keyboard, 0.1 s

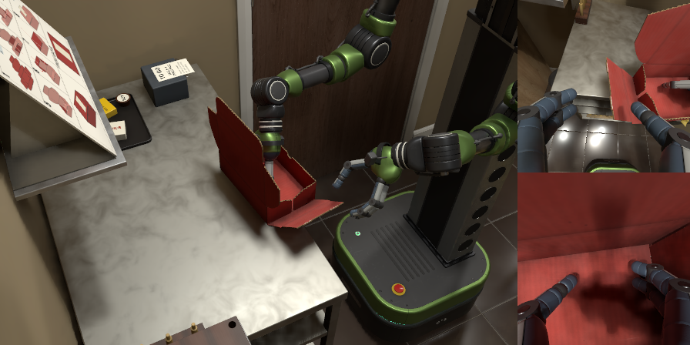R -26 1132 1028, -38 91 -17, -51 -5 86, 71, tips 0 -44 145, 12 44 146, -12 45 146. L 202 1005 845, -66 71 -26, -42 -6 90, 71, tips 0 45 145, 12 -44 146, -12 -43 147. Base. Camera 2013, 0 74 68, 100 0 0

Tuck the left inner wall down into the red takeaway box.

L> f22 s2
